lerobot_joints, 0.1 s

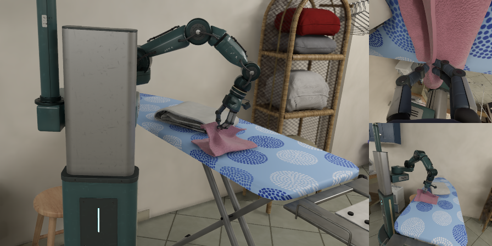R joints 38 58 53 78 2 72 52, 148 -399 987, 6 39 -92, -84 -48 -26, 2, tips 0 -8 122, 10 9 122, -10 8 122. Torso joints 788. Camera -1167 -163 1385, 95 -8 -29, -6 -100 6
{"j1.pos": 37.7, "j2.pos": 57.6, "j3.pos": 53.5, "j4.pos": 77.6, "j5.pos": 1.5, "j6.pos": 72.4, "j7.pos": 51.8, "grip.pos": 2, "thumb_x.pos": 0.0, "thumb_y.pos": -8.2, "thumb_z.pos": 121.6, "index_x.pos": 9.7, "index_y.pos": 8.9, "index_z.pos": 122.3, "middle_x.pos": -9.7, "middle_y.pos": 8.4, "middle_z.pos": 122.4, "t1.pos": 788.2}

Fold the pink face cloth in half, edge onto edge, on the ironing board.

{"j1.pos": 38.0, "j2.pos": 60.5, "j3.pos": 53.4, "j4.pos": 79.8, "j5.pos": 7.6, "j6.pos": 70.7, "j7.pos": 49.0, "grip.pos": 0, "thumb_x.pos": 0.0, "thumb_y.pos": 4.8, "thumb_z.pos": 114.6, "index_x.pos": 9.7, "index_y.pos": -1.1, "index_z.pos": 118.3, "middle_x.pos": -9.7, "middle_y.pos": -0.7, "middle_z.pos": 118.4, "t1.pos": 788.2}
